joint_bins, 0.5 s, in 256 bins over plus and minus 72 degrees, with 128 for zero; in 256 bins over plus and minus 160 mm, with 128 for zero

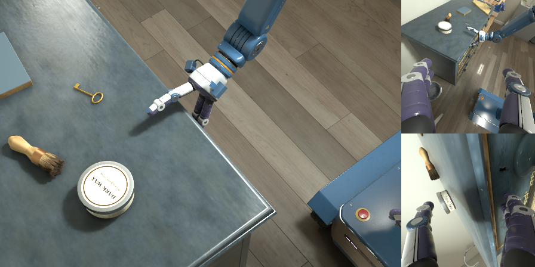R joints 116 25 88 144 -38 22, 749 -356 171, 90 10 -43, -44 22 -87, 126, tips 0 -75 146, 12 71 148, -12 71 148. L joints 157 9 94 53 -60 -4, 603 98 468, 25 -77 -59, -91 -40 14, 126, tips 0 75 145, 12 -74 147, -12 -74 147. Torso joints 830. Camera 1102 233 1288, -30 -41 -86, -80 60 -1

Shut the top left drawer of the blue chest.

129 129 128 126 129 129 233 128 128 128 128 129 128 128 130 128 128 128 128 128 128 128 255 128 128 128 128 128 128 128 128 128 128
